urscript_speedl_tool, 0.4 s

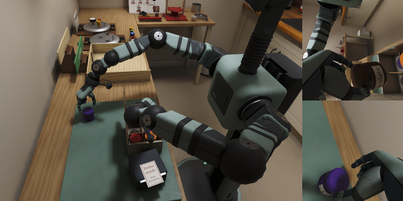R -277 670 710, 0 100 0, -78 0 -62, 41, tips 12 3 105, 12 75 105, 6 37 62, -8 34 55. L -6 551 552, -29 84 45, -62 19 -76, 32, tips 13 -9 105, 13 -69 106, 5 -38 53, -9 -36 47. Base. Camera 1619, 3 66 75, 100 -5 0

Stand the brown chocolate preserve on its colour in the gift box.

speedl(in_tool([-0.002, -0.001, 0.000, 0.00, 0.00, 0.00]), a=5) # right
rq_move(128) # right
set_thumb([0.000, 0.000, 0.000]) # right
set_index([0.000, 0.000, 0.000]) # right
set_middle([0.000, 0.000, 0.000]) # right
set_ring([0.000, 0.000, 0.000]) # right
speedl(in_tool([-0.050, -0.035, 0.177, -0.54, -0.01, -0.15]), a=5) # left
rq_move(203) # left
set_thumb([0.000, 0.000, 0.000]) # left
set_index([0.000, 0.000, 0.000]) # left
set_middle([0.000, 0.000, 0.000]) # left
set_ring([0.000, 0.000, 0.000]) # left
set_base([0.000, 0.000, 0.000])
